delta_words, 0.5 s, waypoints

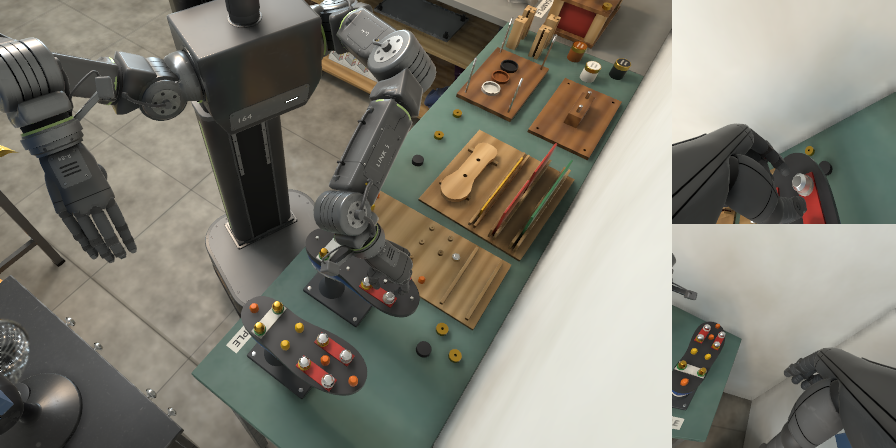R -284 539 361, 0 100 0, 52 0 -85, 81, tips 13 -10 103, 18 89 104, 3 90 105, -11 90 102, -24 88 86. L 106 796 392, -1 100 1, -94 -1 33, 14, tips 13 -20 104, 13 -58 105, 5 -36 62, -9 -34 55, -18 -33 50. Base. Camera 1015, 1 83 55, 100 -2 0

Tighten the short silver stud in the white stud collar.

R left 1 tipaway 0 L right 7 down 18 near 5 ccw 8 tipright 1t500500500i500500500m500500499r500500500l500500500 B500500500
